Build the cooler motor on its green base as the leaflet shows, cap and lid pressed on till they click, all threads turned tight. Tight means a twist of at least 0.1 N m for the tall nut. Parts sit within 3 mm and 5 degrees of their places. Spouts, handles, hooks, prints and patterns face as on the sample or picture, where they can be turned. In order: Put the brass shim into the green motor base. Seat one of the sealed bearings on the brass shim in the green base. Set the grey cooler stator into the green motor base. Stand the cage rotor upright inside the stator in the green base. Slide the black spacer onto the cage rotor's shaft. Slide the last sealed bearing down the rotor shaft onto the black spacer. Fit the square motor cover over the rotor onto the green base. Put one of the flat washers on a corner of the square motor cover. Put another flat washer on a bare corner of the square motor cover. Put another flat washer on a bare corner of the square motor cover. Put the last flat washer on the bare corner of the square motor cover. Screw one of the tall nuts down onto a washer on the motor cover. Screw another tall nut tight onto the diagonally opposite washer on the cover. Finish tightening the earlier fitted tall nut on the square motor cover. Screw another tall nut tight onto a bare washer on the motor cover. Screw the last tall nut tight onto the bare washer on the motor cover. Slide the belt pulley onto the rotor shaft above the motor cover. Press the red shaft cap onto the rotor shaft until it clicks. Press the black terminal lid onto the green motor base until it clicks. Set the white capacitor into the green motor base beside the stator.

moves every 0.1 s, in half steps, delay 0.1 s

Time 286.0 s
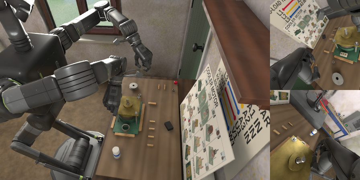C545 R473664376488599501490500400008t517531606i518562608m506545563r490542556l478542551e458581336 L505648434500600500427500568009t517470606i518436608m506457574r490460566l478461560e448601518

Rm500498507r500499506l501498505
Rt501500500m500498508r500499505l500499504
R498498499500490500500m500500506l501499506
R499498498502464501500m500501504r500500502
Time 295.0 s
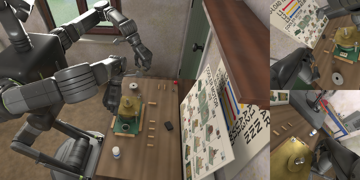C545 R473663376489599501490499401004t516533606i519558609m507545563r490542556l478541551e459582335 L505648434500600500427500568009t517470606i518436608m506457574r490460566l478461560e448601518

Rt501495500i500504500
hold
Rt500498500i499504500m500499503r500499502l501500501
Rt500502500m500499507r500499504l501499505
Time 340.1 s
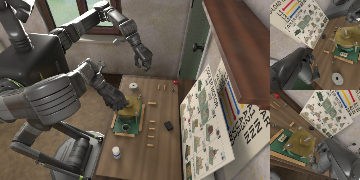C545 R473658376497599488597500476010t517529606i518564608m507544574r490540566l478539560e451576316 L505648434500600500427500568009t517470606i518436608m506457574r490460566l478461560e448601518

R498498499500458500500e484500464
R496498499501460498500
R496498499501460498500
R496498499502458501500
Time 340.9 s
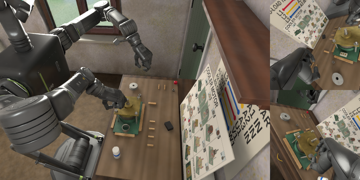C545 R474658376504599488595500532010t517529606i518564608m507544574r490540566l478539560e444578301 L505648434500600500427500568009t517470606i518436608m506457574r490460566l478461560e448601519

R498496499502460501500
R497498497502470501500
R499502498500480500500
R498504499500488500500
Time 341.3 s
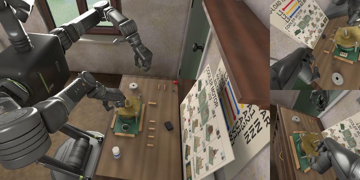C545 R474657376506599490584500554010t517529606i518564608m507544574r490540566l478539560e440580294 L505648434500600500427500568009t517470606i518436608m506457574r490460566l478461560e448601519

R498502499500492500500
hold
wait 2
R499498498500498500500
hold
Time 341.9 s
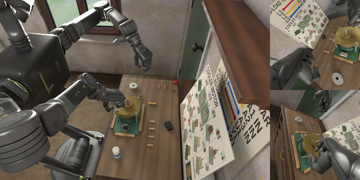C545 R473658376507599490581500558010t517529606i518564608m507544574r490540566l478539560e440581293 L505648434500600500427500568009t517470606i518436608m506457574r490460566l478461560e448601519

hold
hold
R498510499
R496522499e509510505
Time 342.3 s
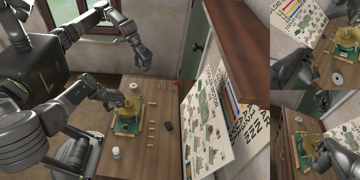C545 R474658376507599490581500559010t517529606i518564608m507544574r490540566l478539560e439581293 L505648434500600500427500568009t517470606i518436608m506457574r490460566l478461560e448601519

R496530499
R498526499
R498516499
hold
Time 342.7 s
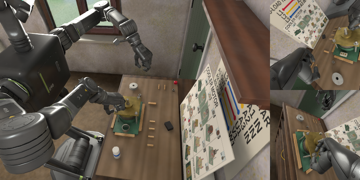C545 R473664376507599490581501559010t517529606i518564608m507544574r490540566l478539560e441584293 L505648434500600500427500568009t517470606i518436608m506457574r490460566l478461560e448601519

hold
Rt500503500i500497500
Rt500505500i501495500
Ri501495500
Ri501495500
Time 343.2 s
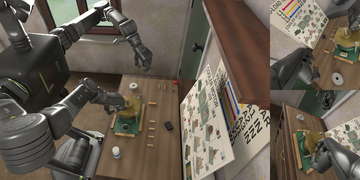C545 R473664376507599490581500559007t517531606i518562608m507544574r490540566l478539560e442585293 L505648434500600500427500568009t517470606i518436608m506457574r490460566l478461560e448601519

Rt500501500i500495500
Rt501502498i501495497
Rt502513493i503486491m500500498r500500498l501501498
Rt503522485i505479483m500500497r500500497
Rt503524484i505477482l501500497
Rt503526482i506475480m500500497r500500497l501500497
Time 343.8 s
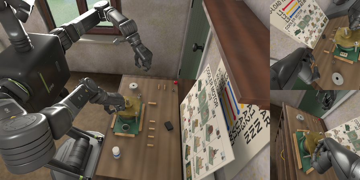C545 R474664376507599490581501559002t518534606i518558608m507544572r490540564l479540558e442584293 L505648434500600500427500568009t517470606i518436608m506457574r490460566l478461560e448601519

Rm500500497r500500497
R496500499m500500497l500500498
R498500499500504500500m500500497r500500497l500500498
R499500498500532500500
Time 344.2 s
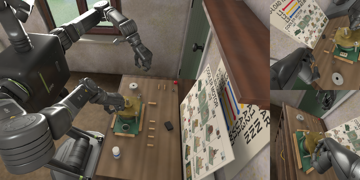C545 R473664376507599490581500559002t518535606i519558608m507544568r490540561l479539555e442584293 L505648434500600500427500568009t517470606i518436608m506457574r490460566l478461560e448601519

R499500498500564500500m500500497r500501497l500501498e537500551
R499500498501584498500
R499500496501584498500m500500497l500501498e545496580
R499500496500556500500m500501498r499501498
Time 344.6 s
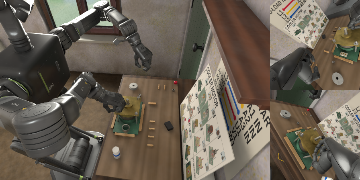C545 R473664376502599489598500520002t514535607i519559609m507544565r490541558l479540553e448584301 L505648434500600500427500568009t517470606i518436608m506457574r490460566l478461560e448601519

R500500494498526499500
Rt509526480m500501499r500501499l500501499
hold
Rr500502499
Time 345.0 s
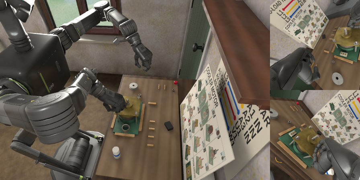C545 R473664376501599488600500503002t513535607i519559609m507545563r490542556l478541551e451584308 L505648434500600500427500568009t517470606i518436608m506457574r490460566l478461560e448601518

R500500494500508500500
R500500494500524500500
R500500494500528500500
hold
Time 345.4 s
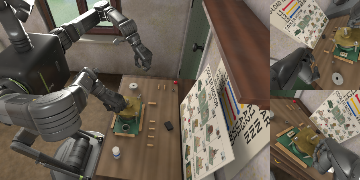C545 R473664376500599488600499493002t513535607i519558609m507545563r490543556l478542551e452584310 L505648434500600500427500568009t517470606i518436608m506457574r490460566l478461560e448601518

hold
R498500493
R498500493499502502500
Rt510526480
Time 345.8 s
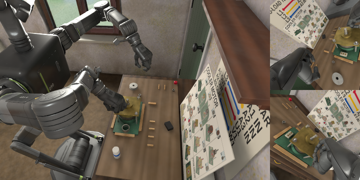C545 R473664376499599488599499489002t513535607i519559609m507545563r490543556l478542551e453584312 L505648434500600500427500568009t517470606i518436608m506457574r490460566l478461560e448601518

hold
Rt508521486i503479486
Rt503508496i501492496
Rt500499500i500501500
hold
